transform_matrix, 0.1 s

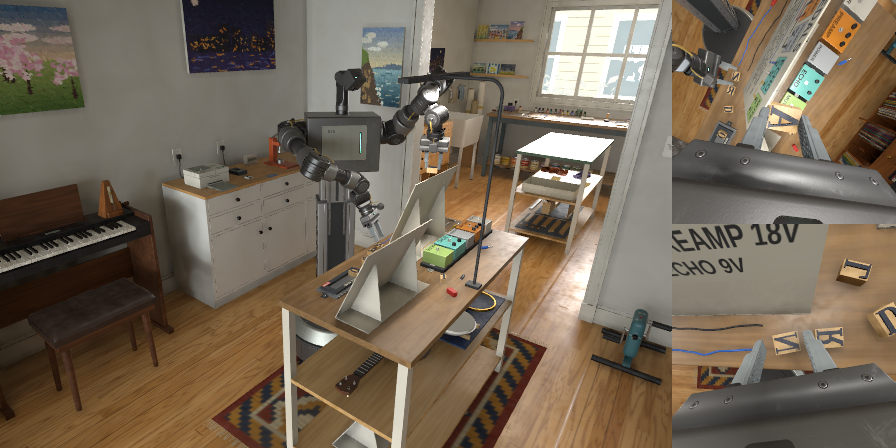R 386 127 62, 27 40 -88, 83 -56 0, 53. L 510 304 425, -19 9 -98, 45 89 0, 41. Base. Camera 2225 -359 893, -92 14 -38, 15 99 1
right matrix: 0.489 0.830 0.269 0.386 0.726 -0.558 0.401 0.127 0.483 -0.001 -0.875 0.062; gripper: 0.053
left matrix: -0.872 0.451 -0.187 0.510 0.442 0.892 0.091 0.304 0.208 -0.003 -0.978 0.425; gripper: 0.041
base: 0.000 0.000 0.000

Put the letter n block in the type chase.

right matrix: 0.489 0.830 0.269 0.386 0.726 -0.558 0.402 0.126 0.484 -0.001 -0.875 0.060
left matrix: -0.872 0.452 -0.188 0.510 0.442 0.892 0.091 0.304 0.209 -0.003 -0.978 0.425; gripper: 0.031
